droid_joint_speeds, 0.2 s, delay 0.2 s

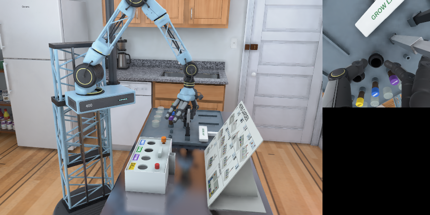R joints -45 30 6 119 -7 34 143, 423 423 987, 0 -3 -100, 5 -100 3, 45, tips 0 -36 176, 30 121 160, 0 32 178, -30 124 157. Torso joints 580. Camera 1557 -573 1538, -77 55 -31, 58 81 1

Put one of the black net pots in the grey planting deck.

[0.00, 0.00, 0.00, 0.01, 0.00, -0.01, 0.00, 0.78, 0.000, 0.007, 0.004, 0.000, 0.000, 0.000, 0.000, -0.011, 0.003, 0.000, 0.000, 0.000, 0.000]
